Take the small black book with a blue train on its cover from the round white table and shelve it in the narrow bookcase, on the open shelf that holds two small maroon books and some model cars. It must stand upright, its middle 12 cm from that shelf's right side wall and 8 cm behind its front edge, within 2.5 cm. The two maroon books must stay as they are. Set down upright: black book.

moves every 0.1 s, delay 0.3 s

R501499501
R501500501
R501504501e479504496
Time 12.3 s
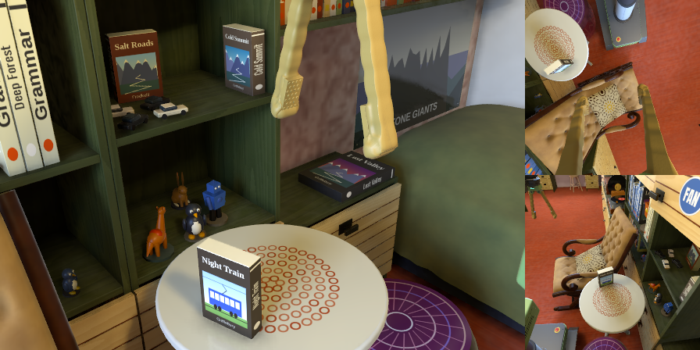C526 R512534353500600500560500420096e644421383

R501509501e479510496
R501514501e480516497
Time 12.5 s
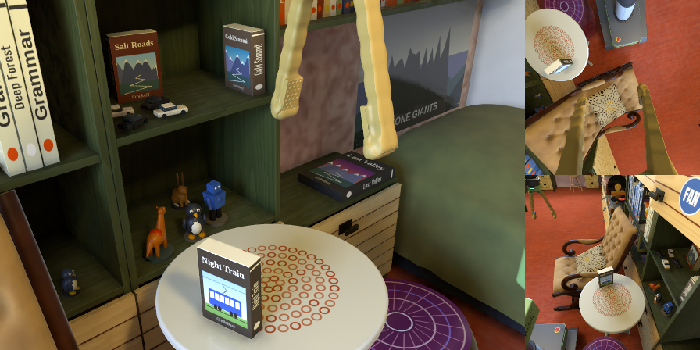C526 R512535353500600500560500420096e644421383

R501518501e479519496
R501522501e478520496
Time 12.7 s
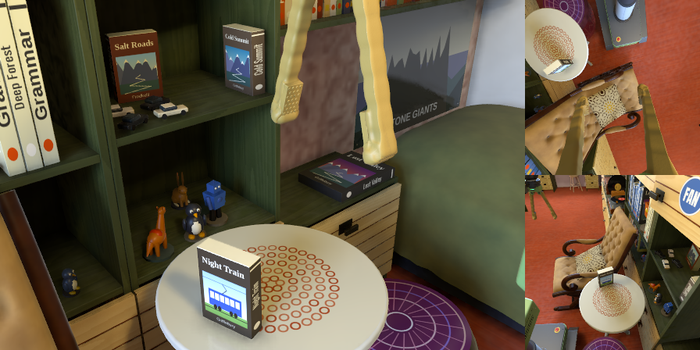C526 R512537353500600500560500420096e643423383

R501525501e477520496
R501522501e478520496
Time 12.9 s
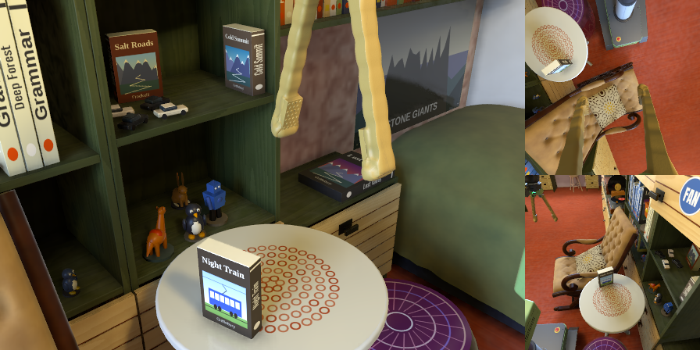C526 R512540353500600500560500420096e643425383

R501519501e480520496
R501520501e479520496
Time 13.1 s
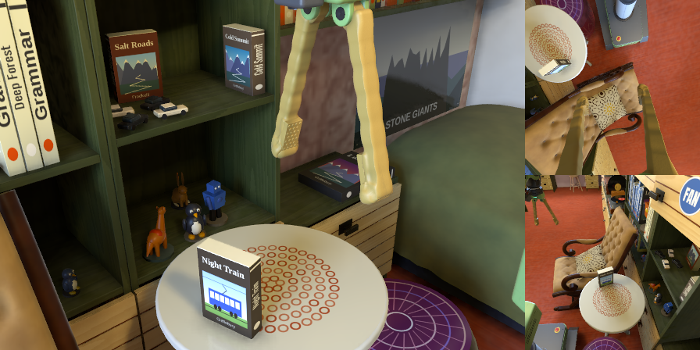C526 R512546353500600500560500420096e643429383

R501520501e480520496
R501518501e480519497
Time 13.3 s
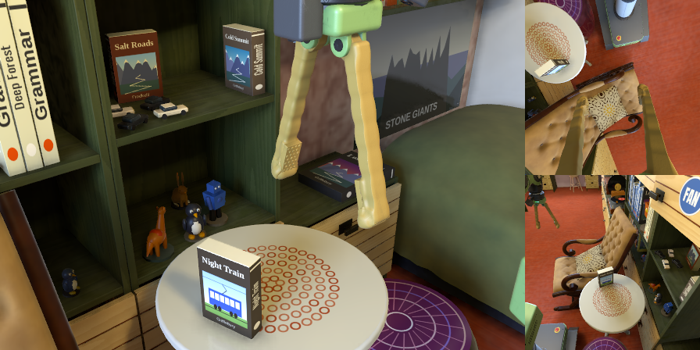C526 R512552353500600500560500420096e643436383

R501518501e480519497
R500519501e480519496
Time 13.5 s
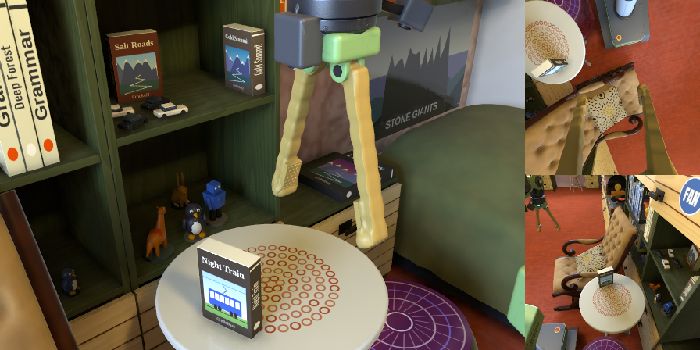C526 R512557353500600500560500420096e643441383

R501518501e480520497
R501518501e481520497
